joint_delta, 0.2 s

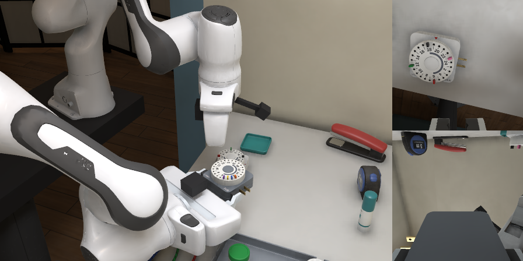R joints 6 45 18 95 112 59 -149, 714 37 132, 28 96 0, -96 28 0, 75. L joints 14 17 3 117 -1 45 -138, 628 189 132, 0 0 -100, 42 -91 0, 14. Camera 1074 -588 757, -45 69 -56, 85 53 -2

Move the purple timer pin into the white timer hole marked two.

R500500500500500500500490 L546501492451504548508500
